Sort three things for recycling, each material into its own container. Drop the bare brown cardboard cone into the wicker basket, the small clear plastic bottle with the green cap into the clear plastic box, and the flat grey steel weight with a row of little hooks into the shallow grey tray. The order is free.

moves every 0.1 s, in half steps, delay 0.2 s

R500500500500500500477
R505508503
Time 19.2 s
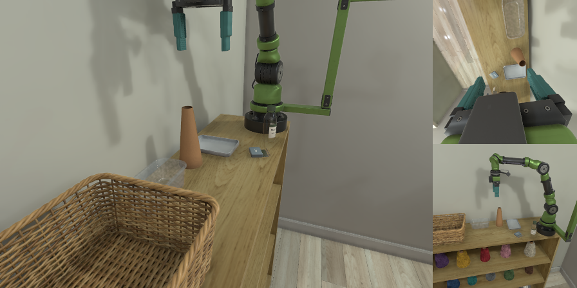C525 R495511395500600500407500536094e537465460

R516520510500502502500
R531538519497510503500
R542554525494520507500
R547560528492528510500
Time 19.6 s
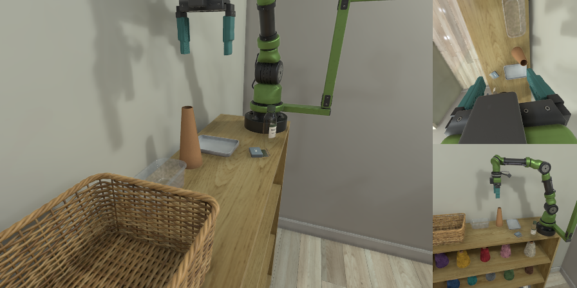C525 R497513396499600500407500536092e538464462

R545558528491532512500
R543554528491534514500
R543554528491536514500
R545552528489536512500
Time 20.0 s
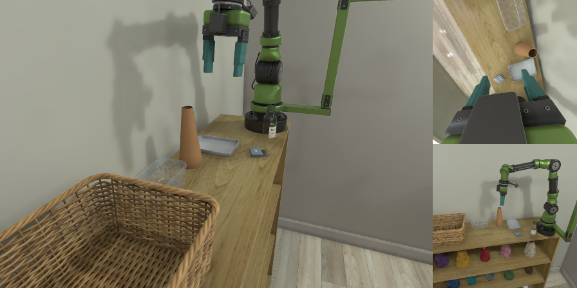C525 R507527403490599495417495556071e546460474

R545552528489534512500
R545552528491534512500
R543554528491536512500
R541554529491536514500
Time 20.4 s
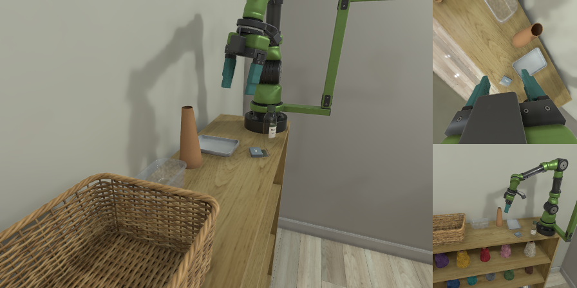C525 R517538409478597491434492575071e551459484

R539556529489536514500
R535558528489536512500
R533562527489536512500
R533564527491534512500
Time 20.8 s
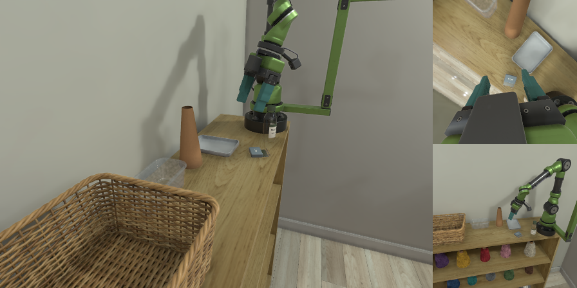C525 R526550415466594491457493590071e554459487

R529564527491536512500
R527570526489534512500
R523578525489532512500
R516570522492524509500
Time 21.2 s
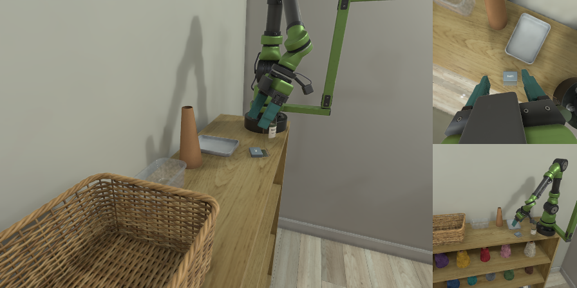C525 R532564420455589495481496598071e553459481

R505552513497514503500
R501532506
hold
R500502500498500500500
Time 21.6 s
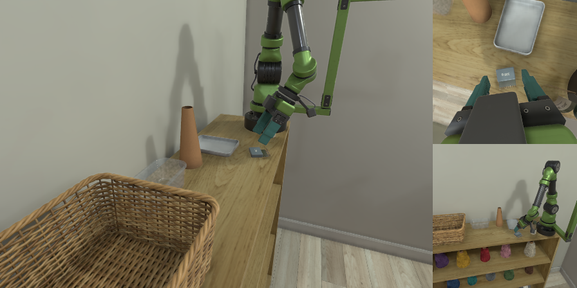C525 R535577424450587498495499600071e551461466

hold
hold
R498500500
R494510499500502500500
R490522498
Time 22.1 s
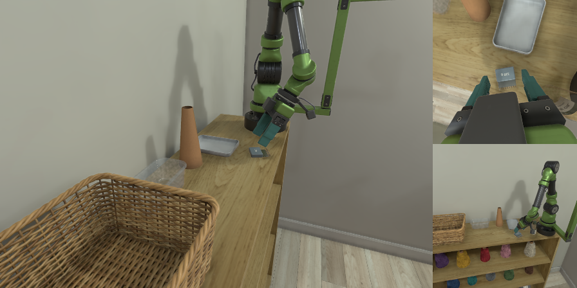C525 R535578424450587498496500600071e551462464

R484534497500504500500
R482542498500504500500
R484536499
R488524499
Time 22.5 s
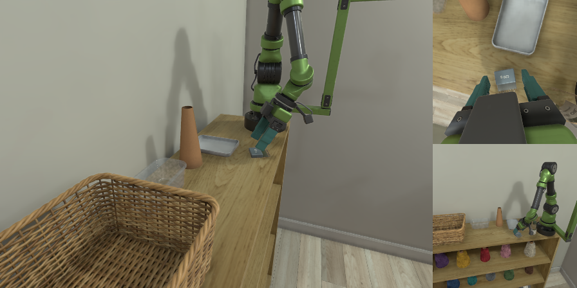C525 R533581424450587498497500600071e550464459

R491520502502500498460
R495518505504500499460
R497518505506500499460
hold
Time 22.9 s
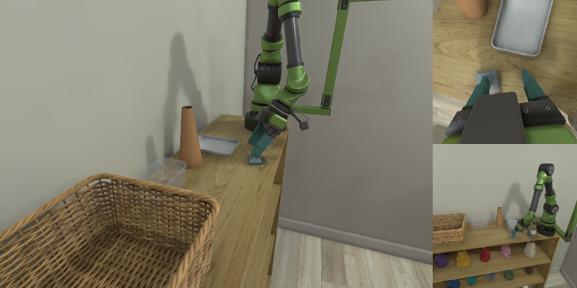C525 R530586423450587497498503600071e549465455

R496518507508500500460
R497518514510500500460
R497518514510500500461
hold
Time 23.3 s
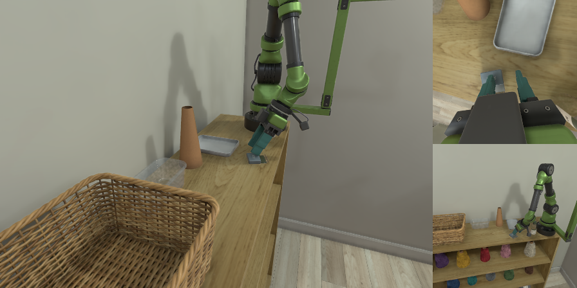C525 R530586422450586495498504600040e549465455

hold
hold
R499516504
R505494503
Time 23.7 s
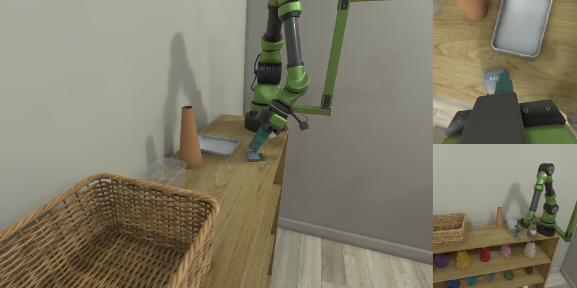C525 R530586423449586498498502600000e549465455

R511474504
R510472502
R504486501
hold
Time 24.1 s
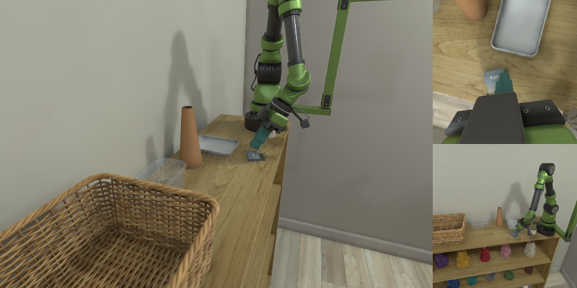C525 R531584424450586499498500600000e549464458

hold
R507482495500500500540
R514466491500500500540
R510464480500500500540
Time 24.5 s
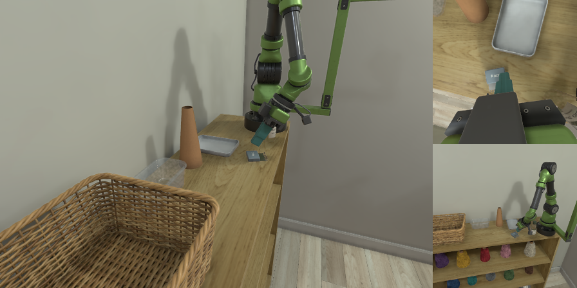C525 R532582424450587499498500600000e550463460

R502476470500498500540
R493500474500498500540
R485520485500498500540
R487518493500500500528
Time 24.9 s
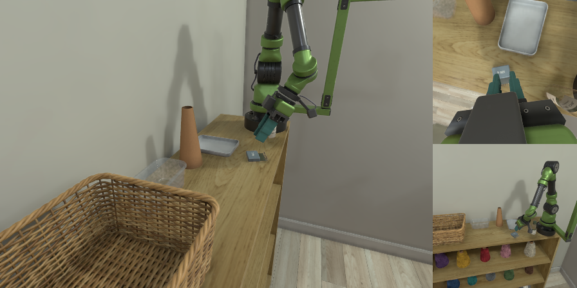C525 R534575420450587499498500600029e550462464

R497508497500500500500
hold
hold
R496510501
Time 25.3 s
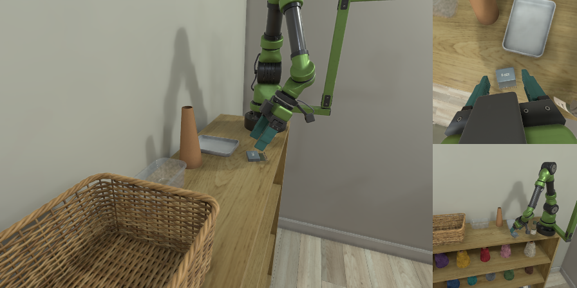C525 R531578418450587499497500600071e549463460

R489522502
R482534500
R480540500
R482536500
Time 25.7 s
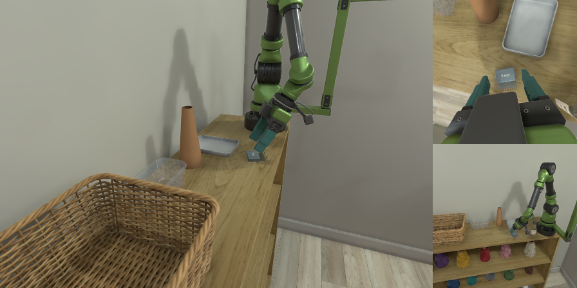C525 R531580418450587499497500600071e549464458

R487526501
R494512501
hold
R500500500
